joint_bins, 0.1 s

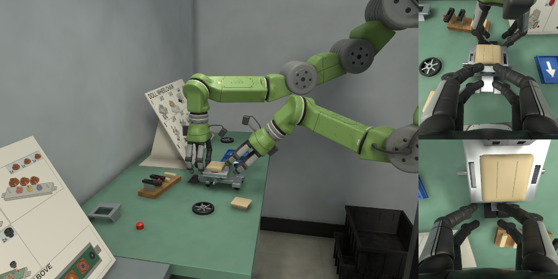R joints -24 41 16 35 145 111 76, 603 42 843, 0 1 -100, -4 100 1, 33, tips 18 -26 147, 18 23 144, -18 25 146, -18 -25 146. L joints -34 -39 51 89 -7 -76 151, 483 57 873, 71 3 -70, 5 -100 0, 15, tips 19 16 147, 18 -15 146, -18 -16 147, -18 16 147. Torso joints 728. Base. Camera 234 976 1245, 32 -90 -29, -94 -34 -1

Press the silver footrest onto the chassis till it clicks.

128 128 128 128 128 128 128 76 128 128 128 128 129 129 128 128 128 128 128 128 128 128 128 128 127 128 128 31 128 128 128 128 128 128 128 128 128 128 128 128 128 128 128 128
